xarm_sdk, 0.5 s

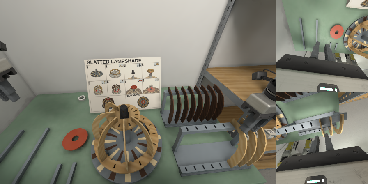R 343 -328 207, 0 1 -100, 14 -99 -1, 20. L 379 420 272, 0 0 -100, -2 -100 0, 18. Base. Head 2 38. Camera 126 3 506, 78 3 -62, 4 -100 0
right.set_servo_cartesian([343.2, -328.4, 206.6, -179.6, 0.0, 8.3])
right.set_gripper_position(151)
left.set_servo_cartesian([379.2, 420.1, 271.9, -180.0, 0.1, -1.1])
left.set_gripper_position(143)
base.move(0.0, 0.0, 0.0)
head.move(2.4, 38.3)

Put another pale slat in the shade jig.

right.set_servo_cartesian([343.4, -332.6, 158.4, -180.1, 0.1, 7.8])
left.set_servo_cartesian([379.4, 420.5, 271.5, -180.0, 0.2, -1.1])
